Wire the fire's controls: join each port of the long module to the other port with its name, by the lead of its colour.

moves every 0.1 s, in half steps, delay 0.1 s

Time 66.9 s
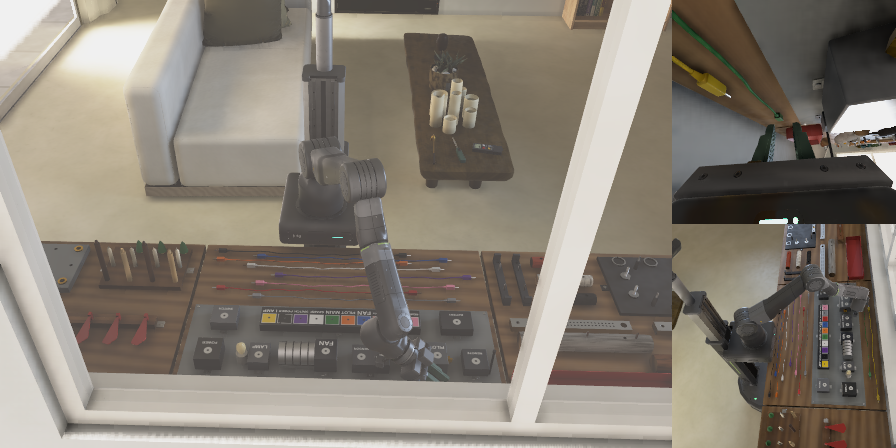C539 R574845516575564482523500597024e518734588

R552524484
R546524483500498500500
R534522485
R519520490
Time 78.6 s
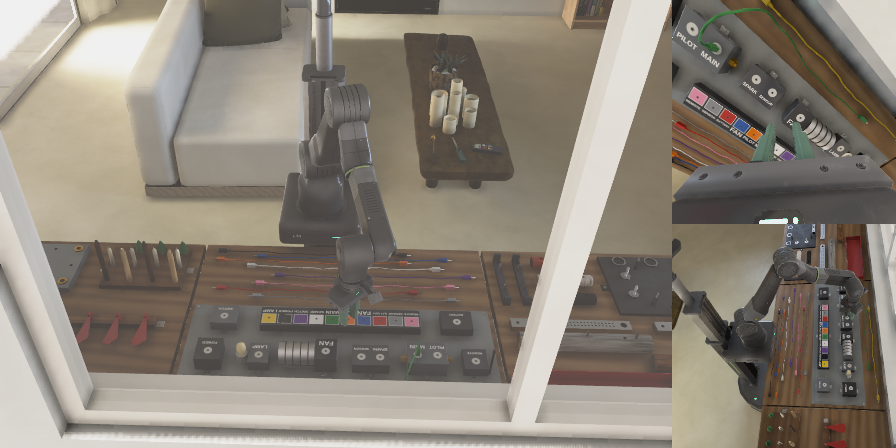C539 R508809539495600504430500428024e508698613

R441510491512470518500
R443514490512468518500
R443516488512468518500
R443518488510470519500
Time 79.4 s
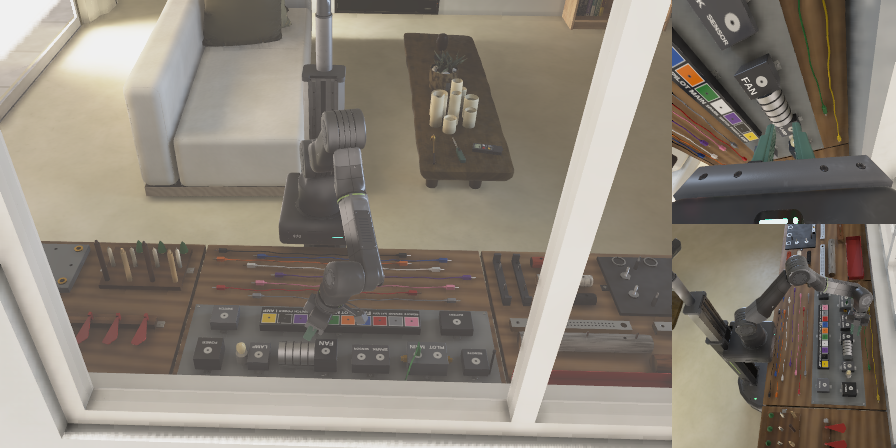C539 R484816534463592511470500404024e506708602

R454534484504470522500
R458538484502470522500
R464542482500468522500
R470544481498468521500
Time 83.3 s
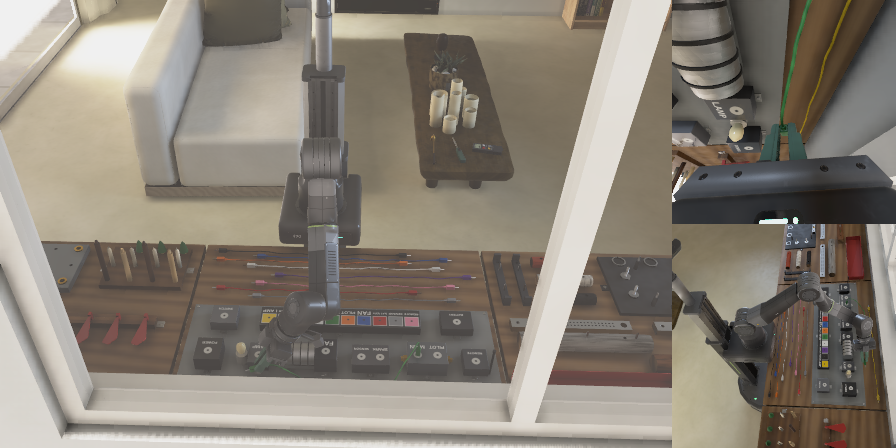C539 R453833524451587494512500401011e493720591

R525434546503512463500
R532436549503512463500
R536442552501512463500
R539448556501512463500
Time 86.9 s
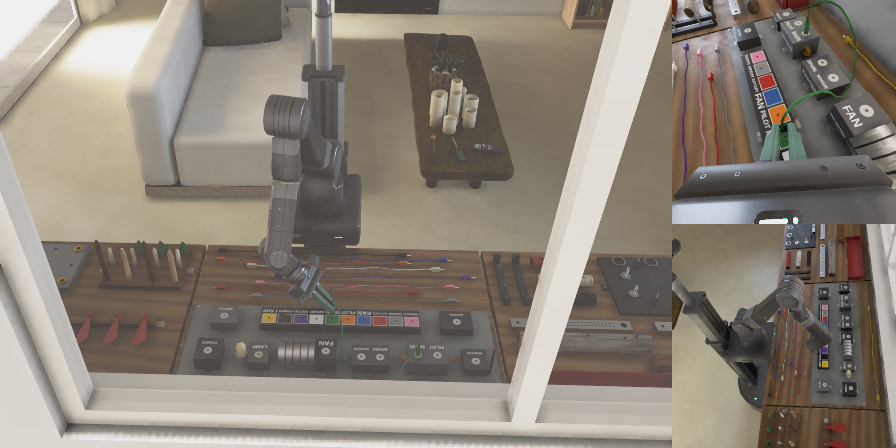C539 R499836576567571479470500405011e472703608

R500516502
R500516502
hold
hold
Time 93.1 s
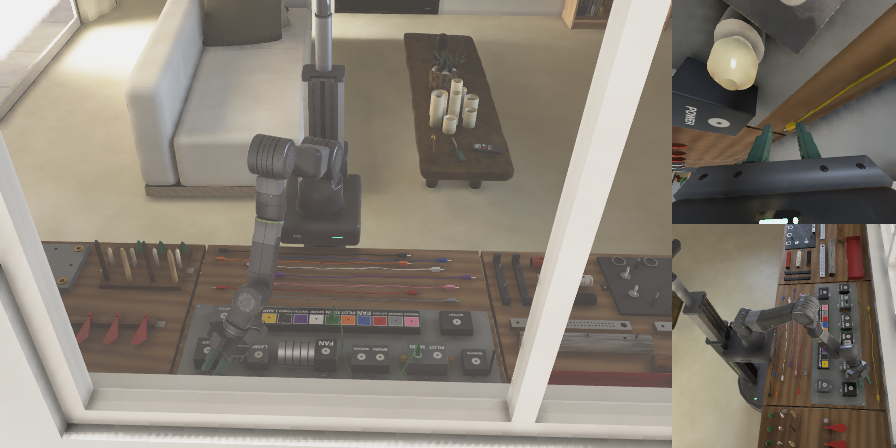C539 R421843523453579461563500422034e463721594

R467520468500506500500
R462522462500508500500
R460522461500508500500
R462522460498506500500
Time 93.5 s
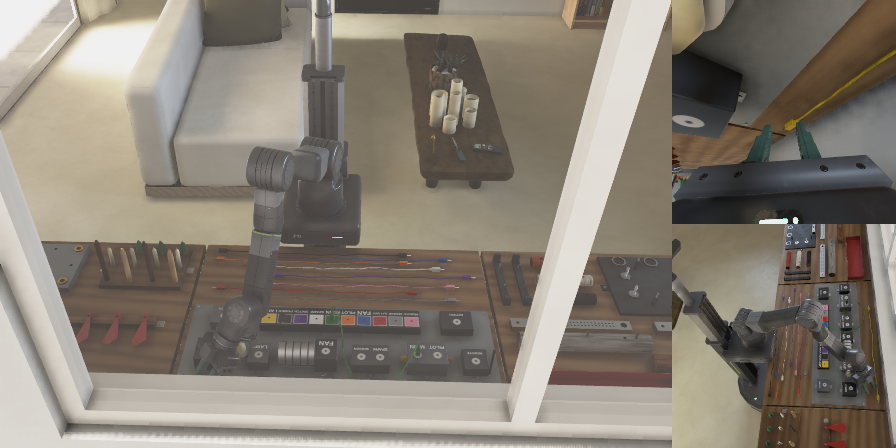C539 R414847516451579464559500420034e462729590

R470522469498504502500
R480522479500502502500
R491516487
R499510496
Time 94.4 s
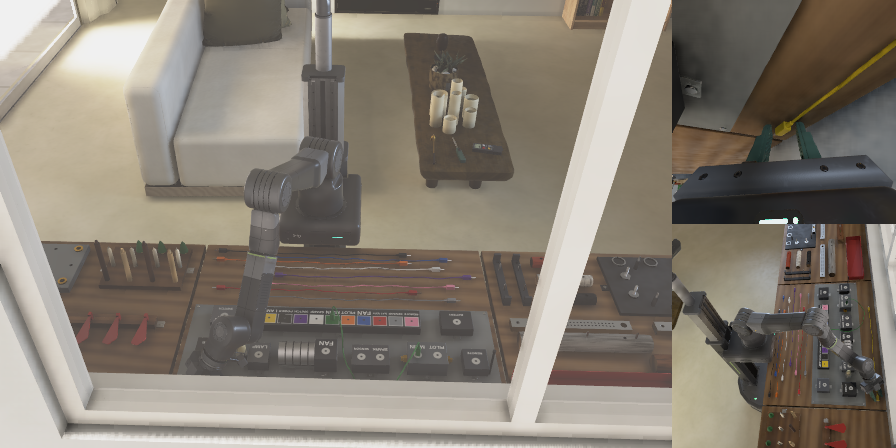C539 R406854508449579465557500418033e460741585

hold
hold
hold
hold
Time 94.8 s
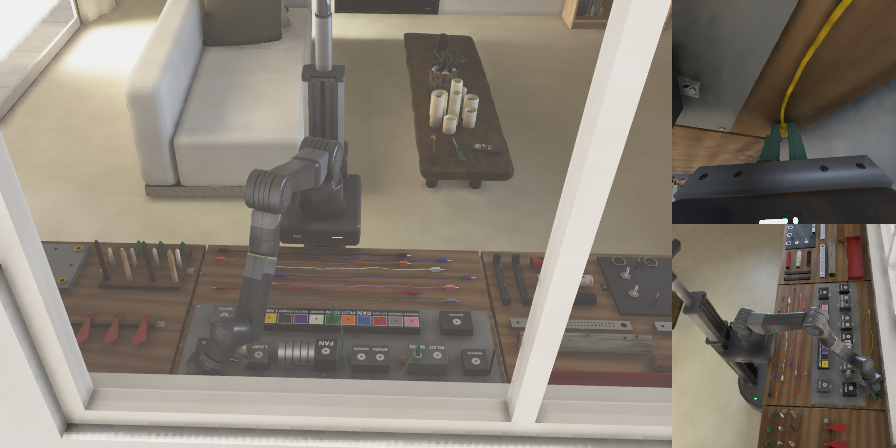C539 R406854507449579465557500418011e460741585

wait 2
R501488508502502498500
R501474514502506498500
R501458516503514493500
R504452520508520488500
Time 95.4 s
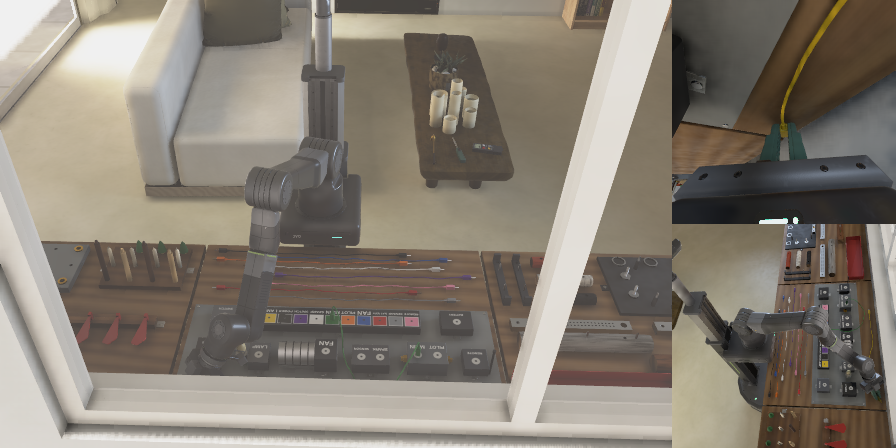C539 R406851509449579466555500416011e461738586

R506452519509526484500
R505452515508530480500
R507450513508536476500
R509454513508536476500
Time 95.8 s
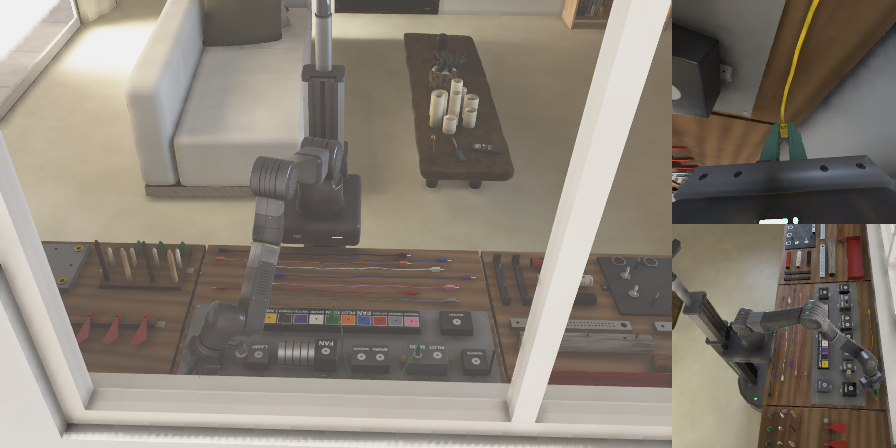C539 R407842513453586479540500408011e464732588

R509454513508534476500
R509454515505534475500
R510458519504532477500
R510458520502532479500
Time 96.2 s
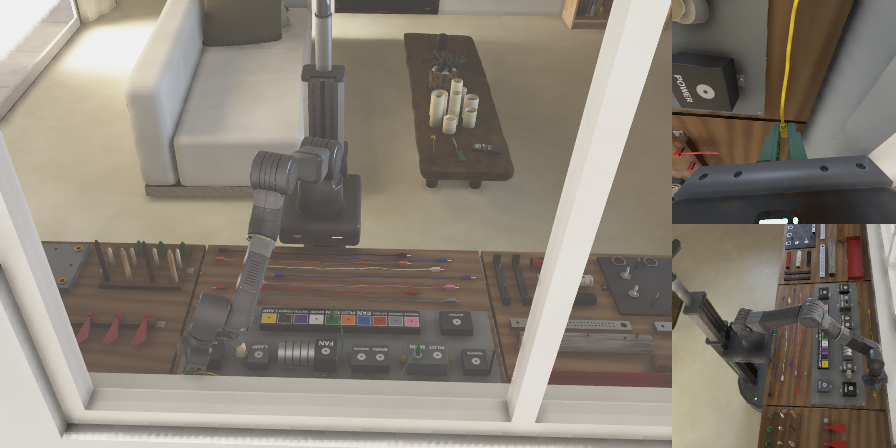C539 R409833516466594494516499401011e464729589

R512460520502532477500
R512460520500530478500
R514462520498530478500
R518464521496532478500
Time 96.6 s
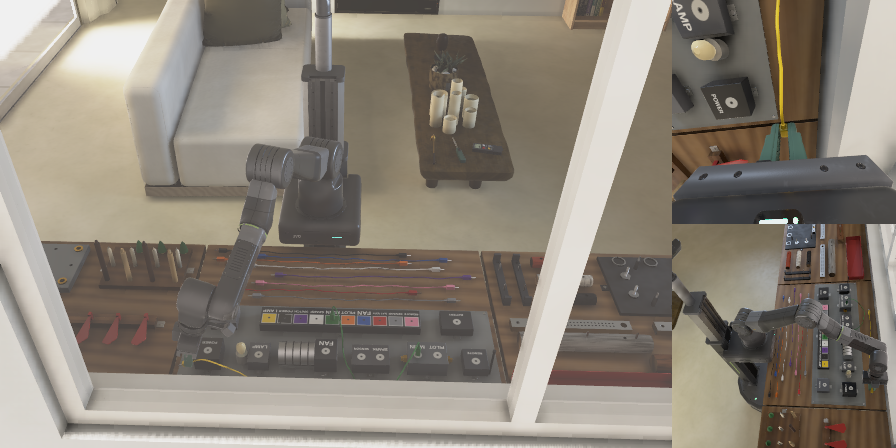C539 R411824520482598501492500400011e461726592

R520464521496532478500
R522464520494530479500
R524466520492530479500
R525470524492530479500
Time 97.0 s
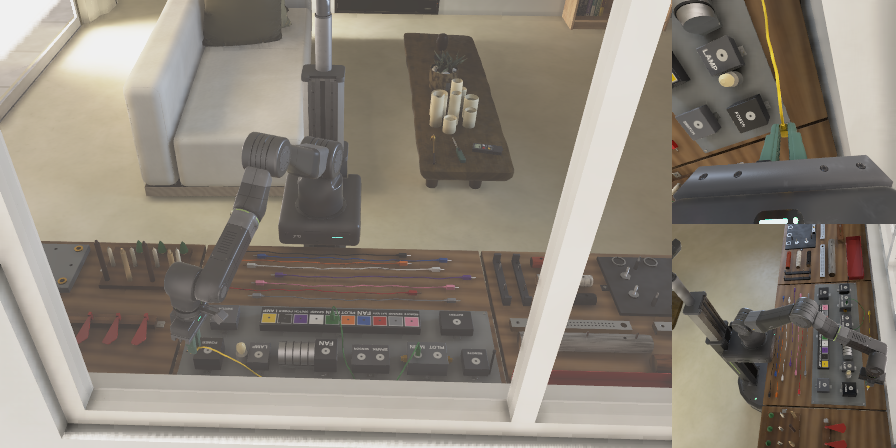C539 R415817524499600500468499405011e459720597

R529472523490530480500
R532474520490530481500
R532478520488532482500
R535482522486532482500
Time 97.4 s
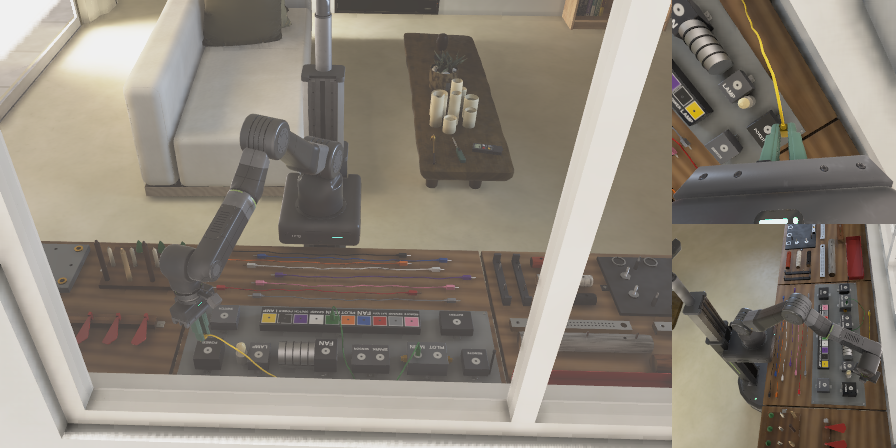C539 R421811528513599491447499415011e458711603

R537484522486530482500
R540486519484530483500
R540490519483530485500
R541494521483530487500
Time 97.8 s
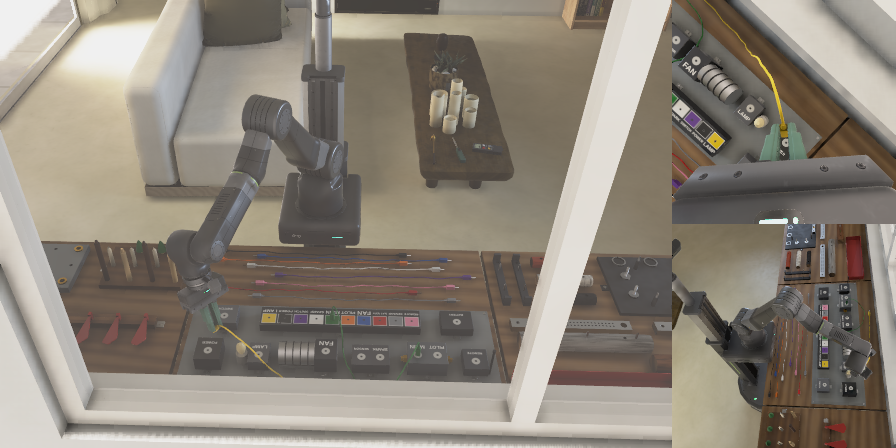C539 R428808532522595477428500430011e460702612

R540498519483530487500
R540502519481530487500
R540508519482530489500
R540512517480530490500
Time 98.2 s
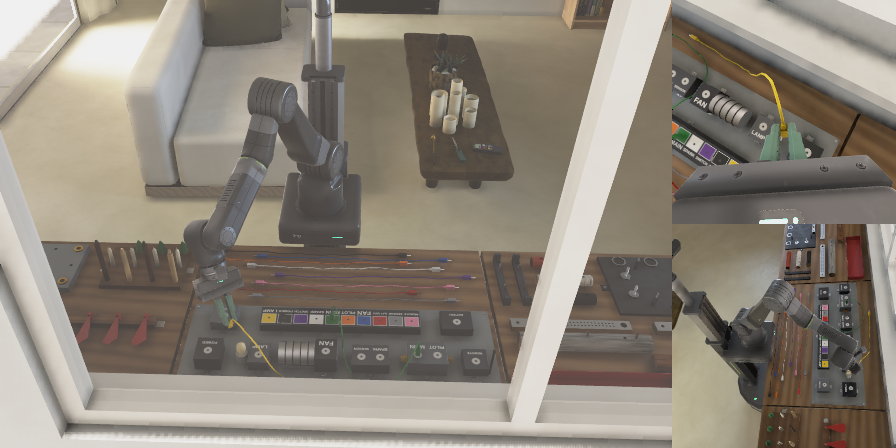C539 R437808536524588459414499449011e463695619

R536516516480530492500
R531522514480530492500
R529528513478530494500
R525532512479530496500
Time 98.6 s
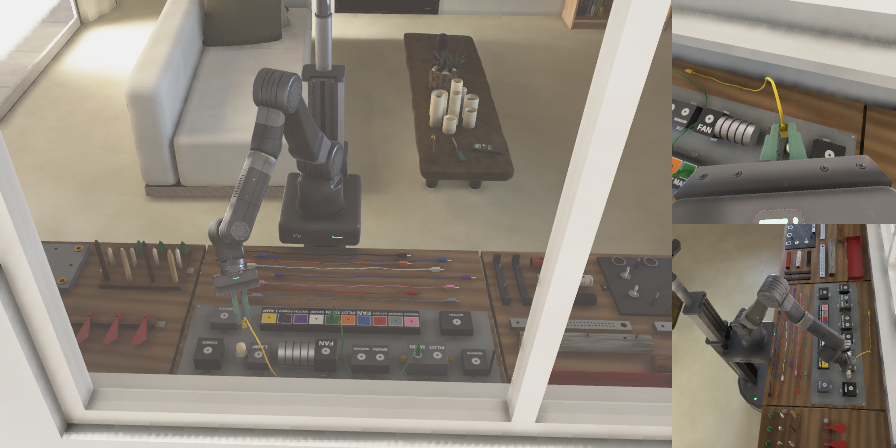C539 R445812539518579441404500471011e466692623

R520530510481526496500
R514528510483524497500
R511532506483522497500
R511542504485518499500
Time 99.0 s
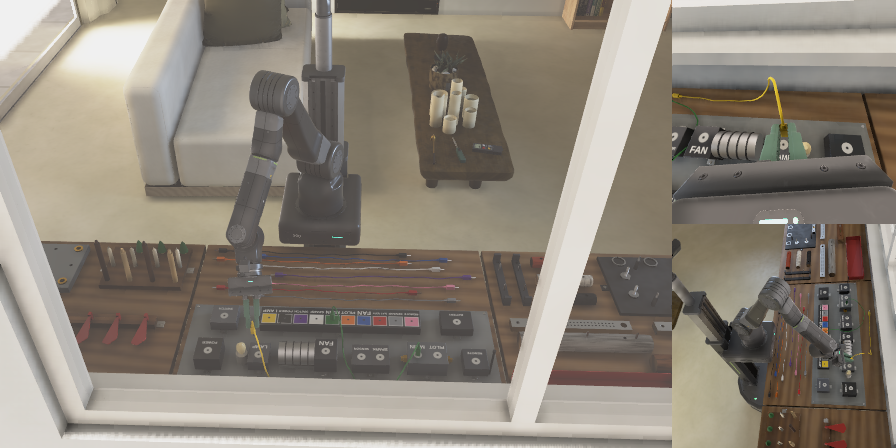C539 R449819541506569428400499491011e463693621

R509548502485514499500
R505546503490510500500
R500536502494506501500
R502520502
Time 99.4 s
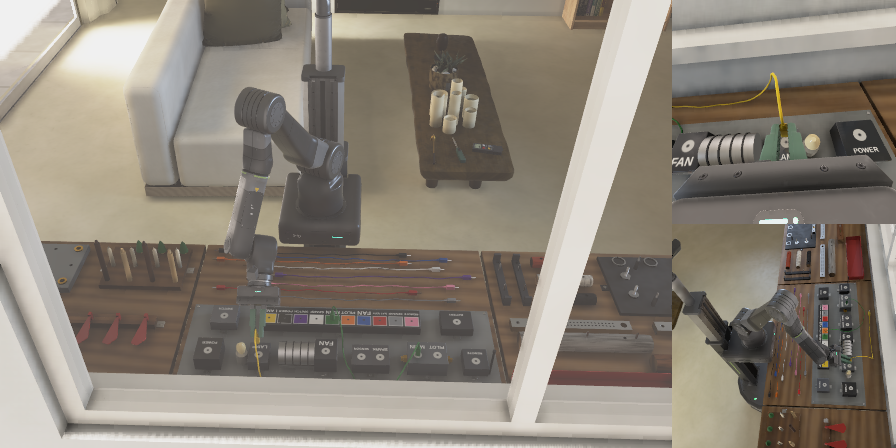C539 R450830542497563422400500503011e454702614

hold
hold
hold
hold
R502512500
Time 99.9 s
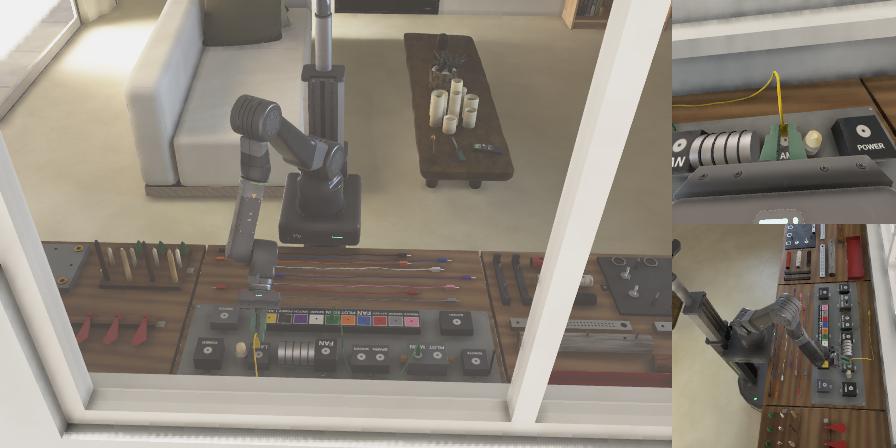C539 R450832542496562422400500504011e452705612

R502524500
R502524500
R502520502
R500516502
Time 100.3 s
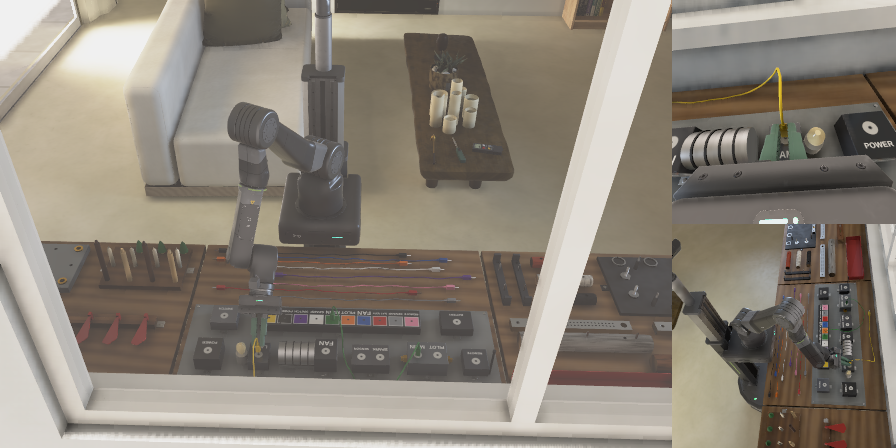C539 R450837542497562422400500504011e451709610

R500516502
hold
R502510502502500500500
hold
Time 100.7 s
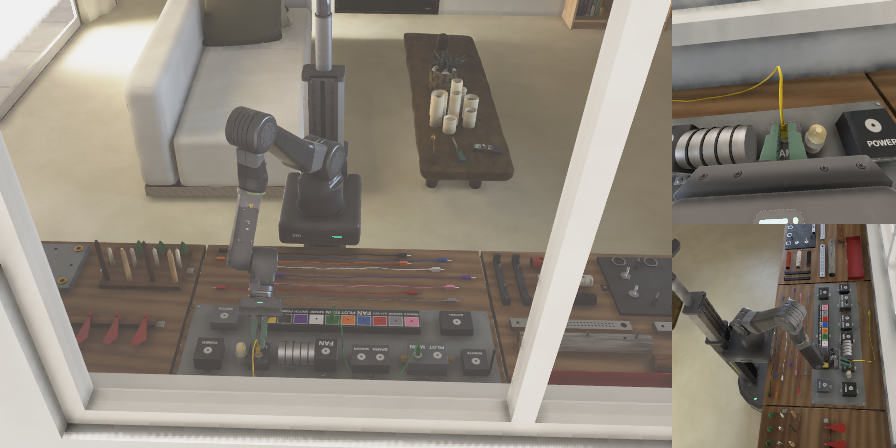C539 R450839542497561421400500504011e449711608

hold
R502512500
R502520498
R501528496504500499500
R501534494506500499500
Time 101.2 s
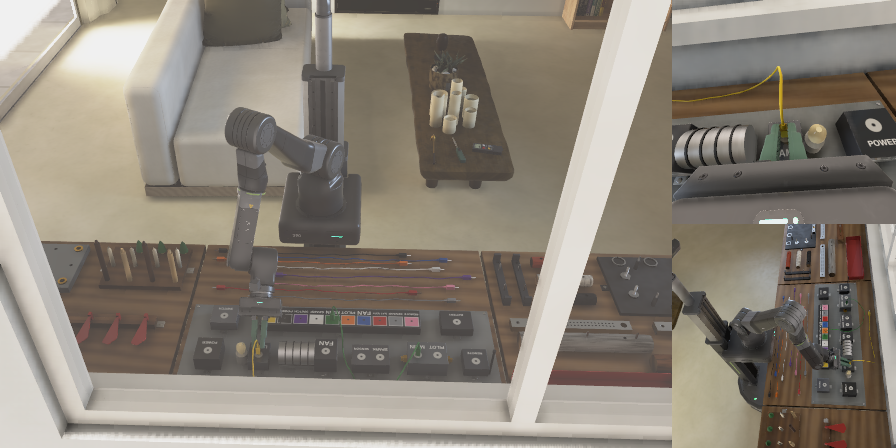C539 R450839542497560420400500504011e449712607

R500540492
R502544491
R502538491508500500500
hold
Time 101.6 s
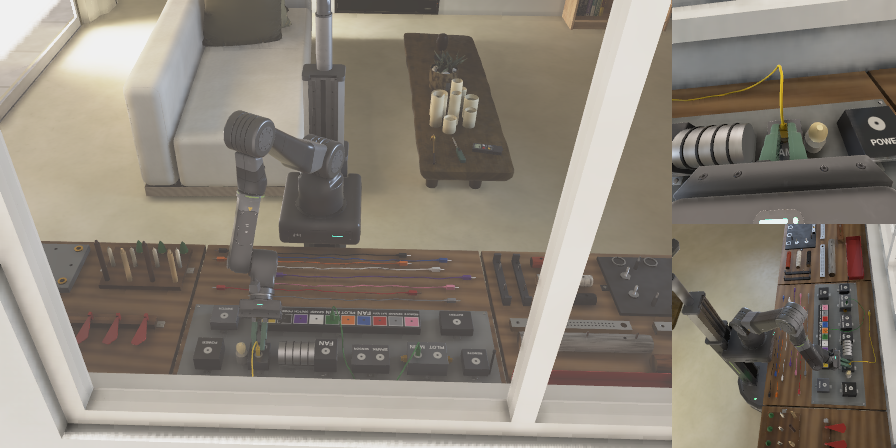C539 R450841542497559420400500504011e448714606

hold
R502516498508500499500
R502500502506500499500
R502496502
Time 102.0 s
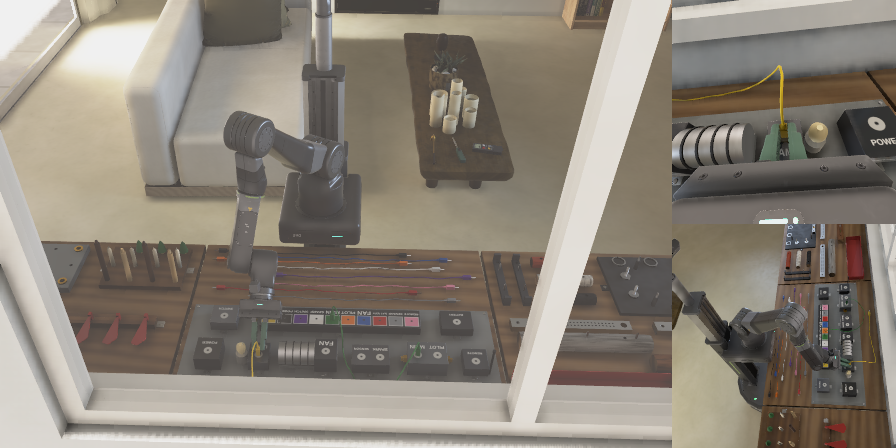C539 R450841542497560420400500504011e448714606

R502494502502500500500
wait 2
R502494502500500500510
R502494502500500500508
hold
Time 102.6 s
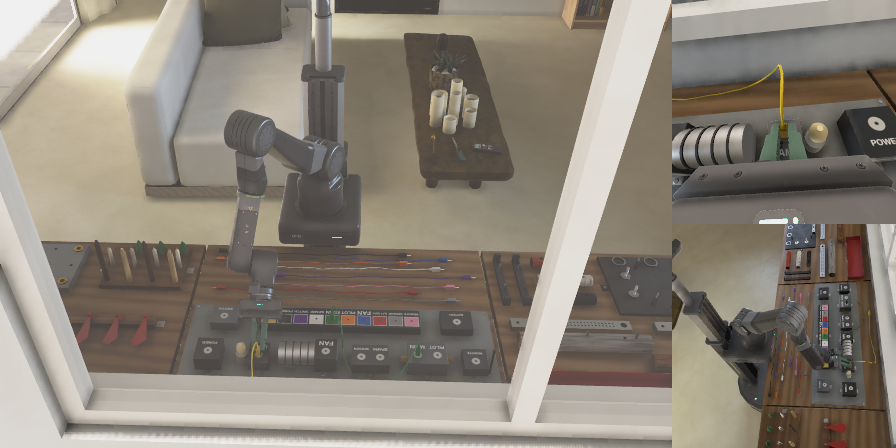C539 R450841542497561421400500504011e449713607

hold
hold
R503502504
hold
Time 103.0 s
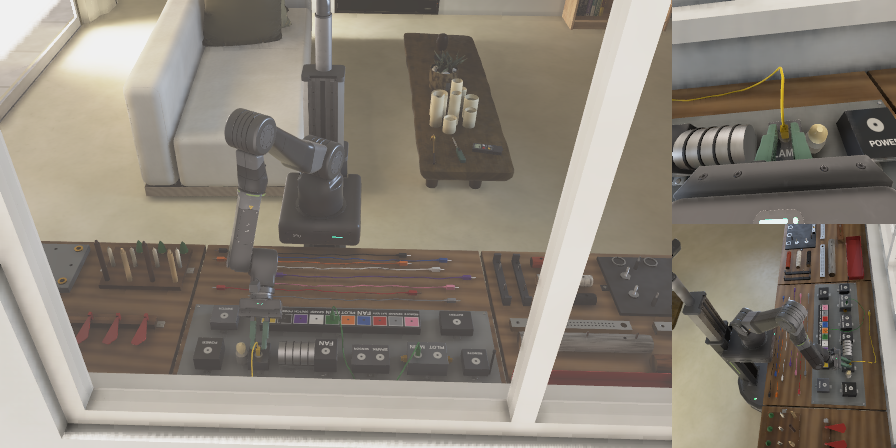C539 R451840542497561421400500504019e449712607

hold
hold
R501488514
R501472528
R504446540502500500500
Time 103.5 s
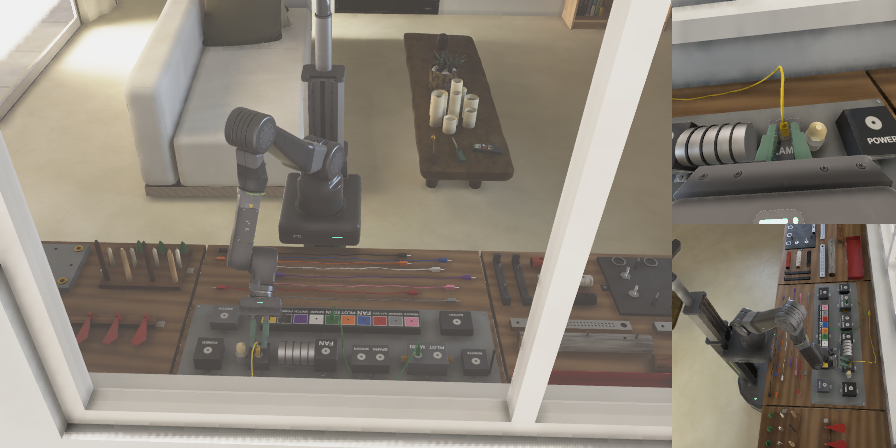C539 R450838544497561421400500504019e449711608

R504430544504500499500
R505434536508500500500
R504446522514500499500
R505452513516498499500
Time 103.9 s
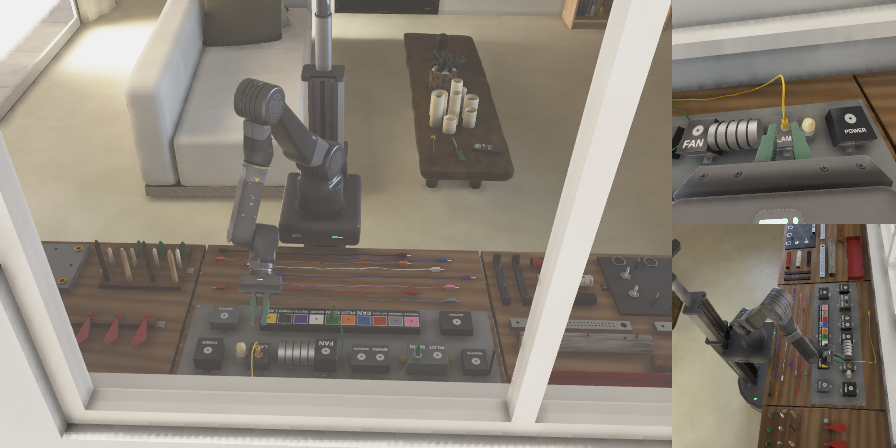C539 R451825552497565424400500504019e454698620

R502454512514500499500
R502464512512500500500
R500474512510500500500
R500480512510502500500
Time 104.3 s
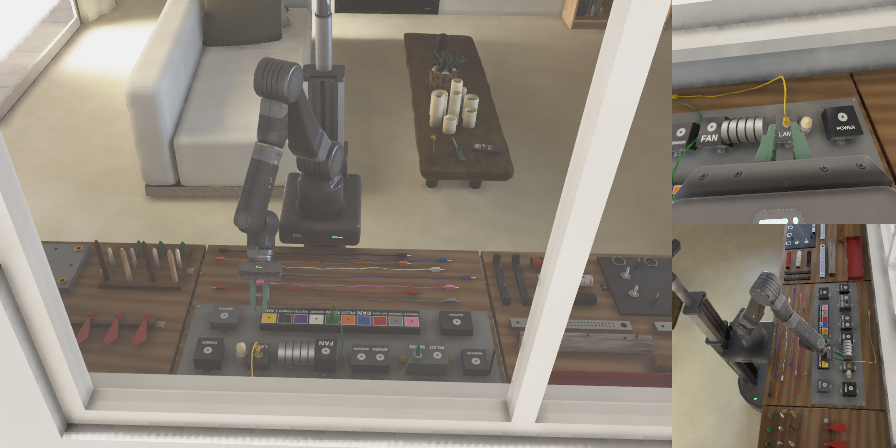C539 R451816554498572431400501503019e466688629

R500480512510502500500
R503480514510500500500
R503480514510500500500
R501480514510500500500
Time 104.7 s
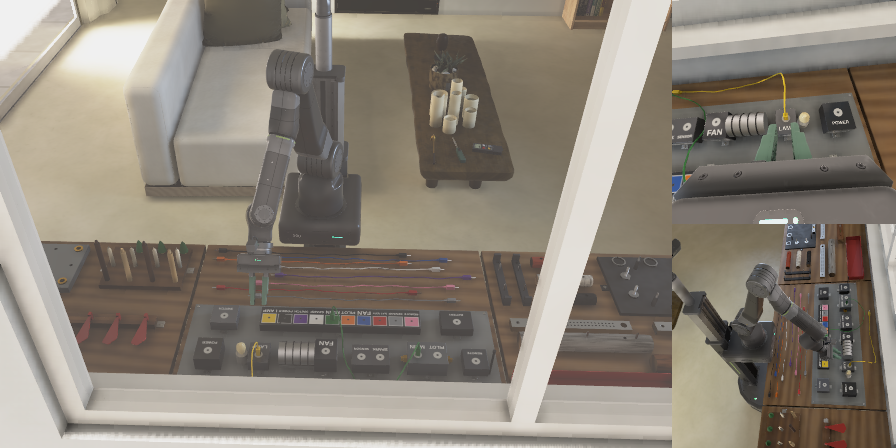C539 R451812557498577436400500503019e473684633

R501480516510502500500
R501478538518502501500
R503474560526500499500
R504474577530500498500
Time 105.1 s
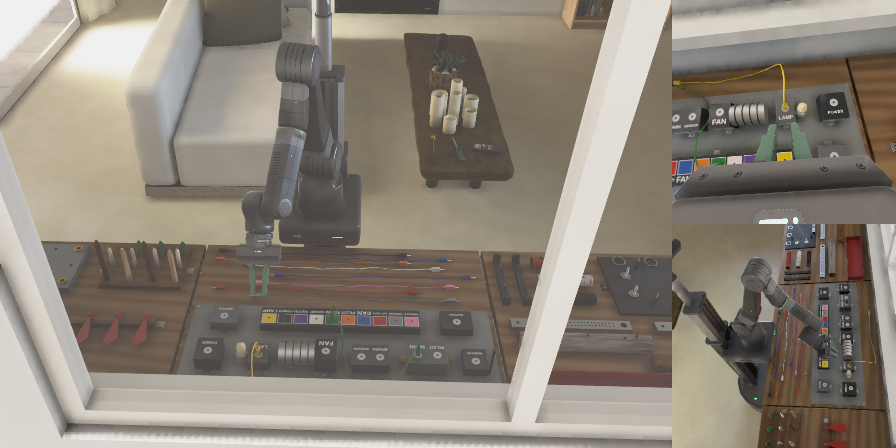C539 R451807563498584446400500503019e478681638

R500482586533502500500
R500490577529502501500
R501496557520500500500
R502498532512500500500
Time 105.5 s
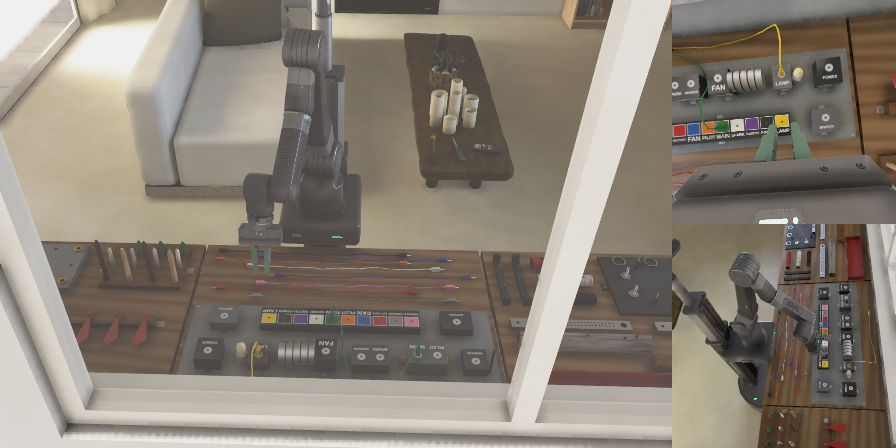C539 R452804579498594465400500504019e481676649

R500500512506500499500
hold
R500500500
hold
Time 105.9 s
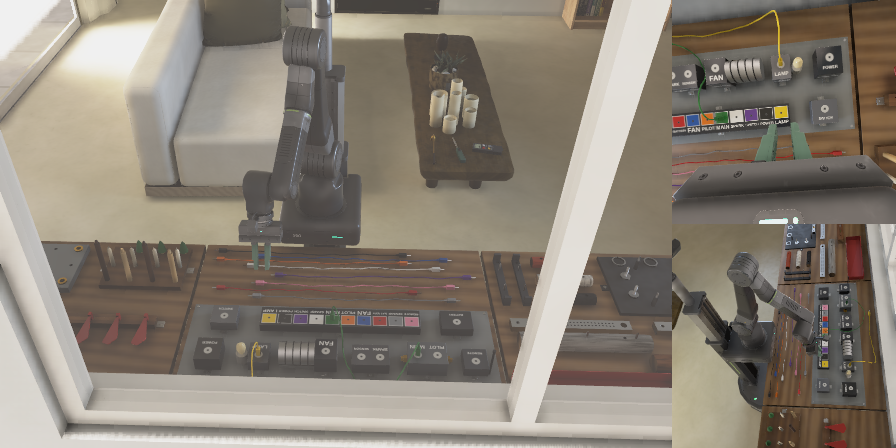C539 R452804582499595469400500504019e482676650

B499504500
B498517502
B496532503
R511498502500500502500 B494540504
R507498503 B494538504
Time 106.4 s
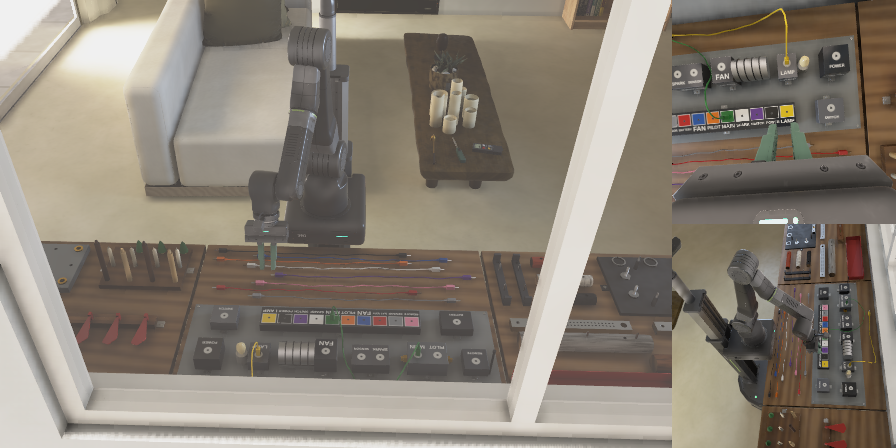C539 R459804582500595469400501503019e489676651

B497526503
hold
hold
hold
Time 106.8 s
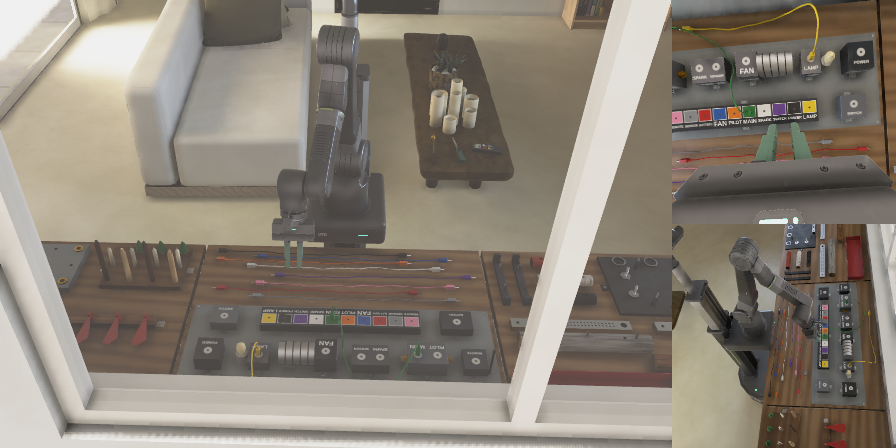C539 R473804583499595469400499503019e501676652

hold
R504498501
hold
hold
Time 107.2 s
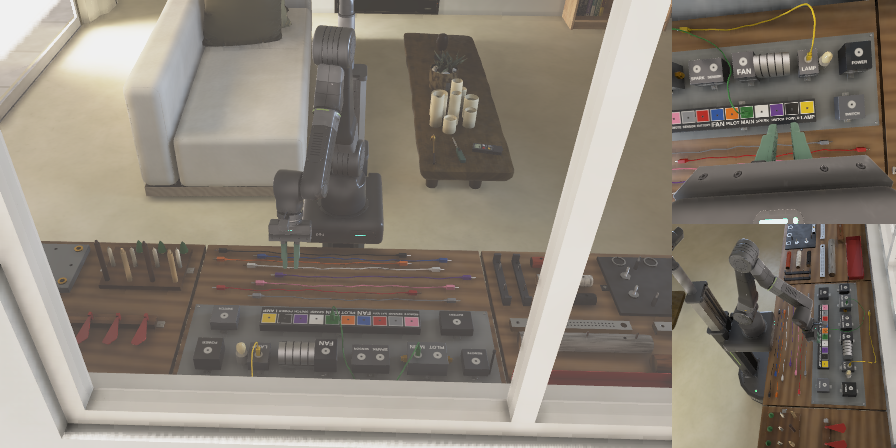C539 R471804583499595469400500503019e500676652

R505500495502504500505
R514502487506512499509
R526504477514520497500
R533506471518526497500
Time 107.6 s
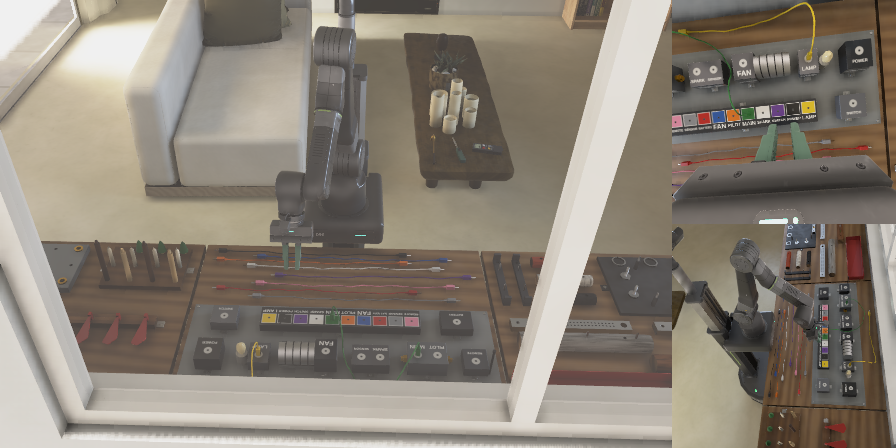C539 R473804582498596471400500507019e501676651

R536506465518530497500
R538506462520532496500
R538508462519532494500
R538508464519532492500
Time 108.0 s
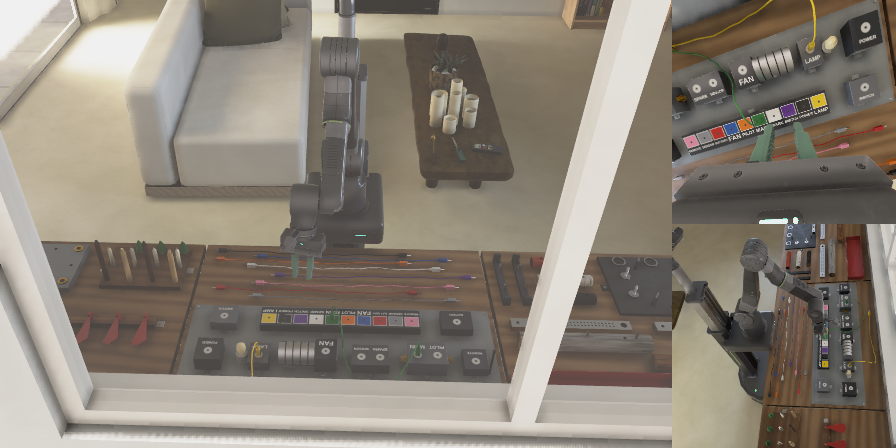C539 R480806574496599486404500529028e504680641

R538508464519532490500
R538508464517530491500
R538508464516530489500
R538508464516532487500
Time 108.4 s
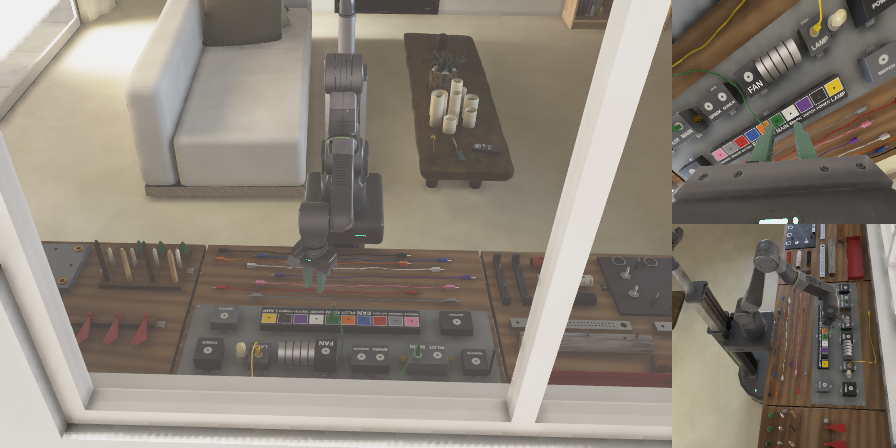C539 R489808566500600501414500551028e507685630

R536510463516532487500
R536510463514532487500
R536512465513532485500
R536512465513532483500
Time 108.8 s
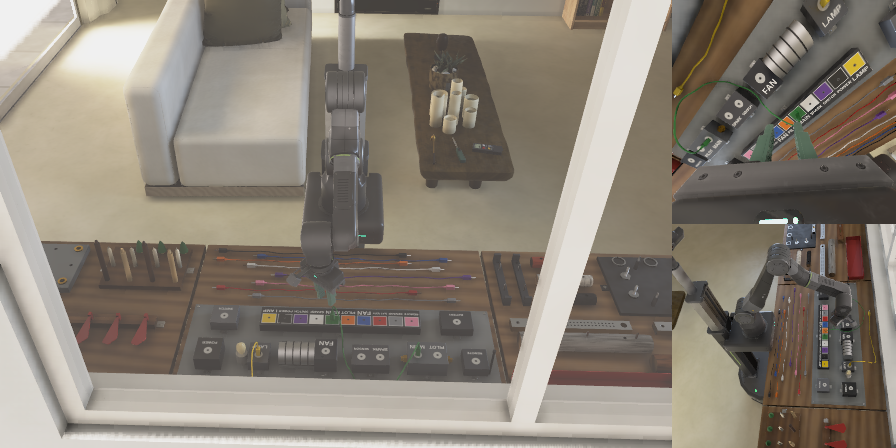C539 R497810557511599512429500570028e507692619

R536512463511532484500
R536512463511532484500
R536514465509532482500
R534516465506530480500
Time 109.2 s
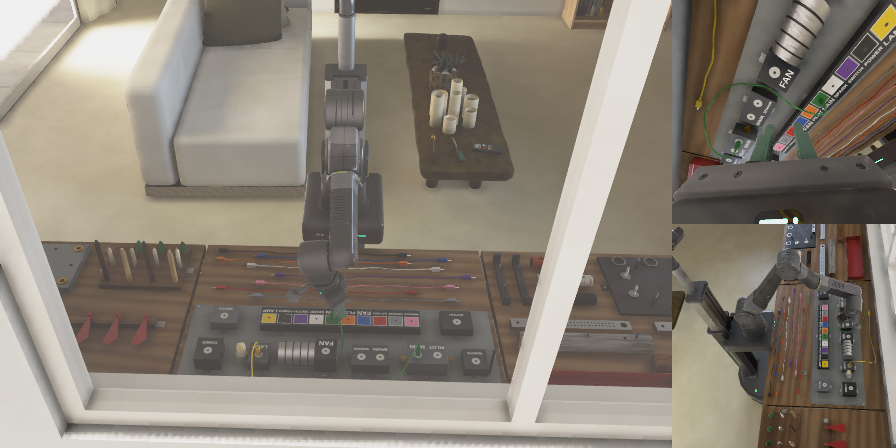C539 R505813549527595517448499586028e507699610

R534516465506532480500
R534518463506532480500
R534518463504532481500
R532518463504532479500
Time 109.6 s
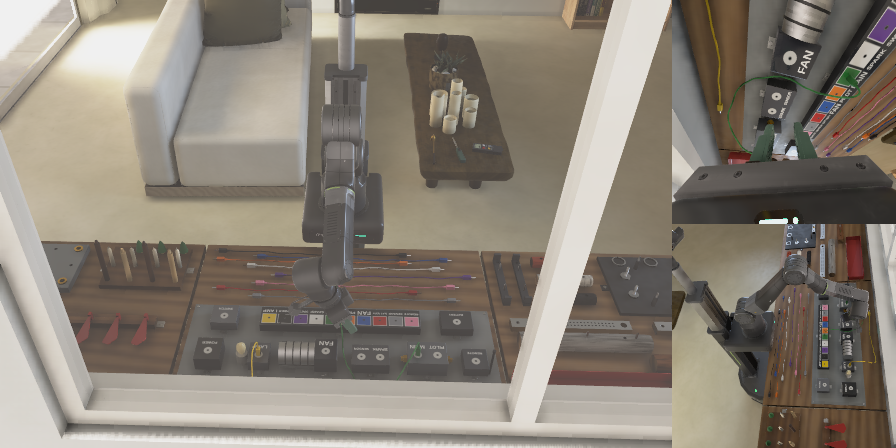C539 R513817540544589514470500595028e505706604

R530520466502532479500
R530524464500532480500
R530526466500532480500
R528526466500532480500
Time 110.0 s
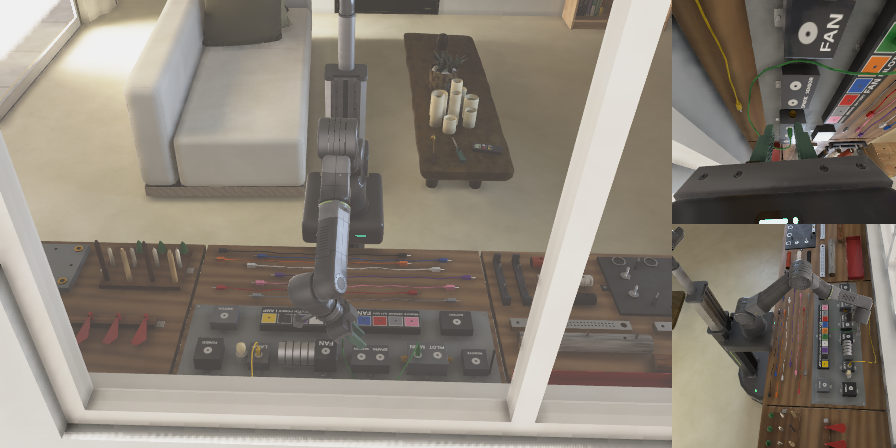C539 R520822532559581503494500600028e503712599

R526528467498532480500
R524530467496532480500
R520534468494532481500
R519538470494532481500
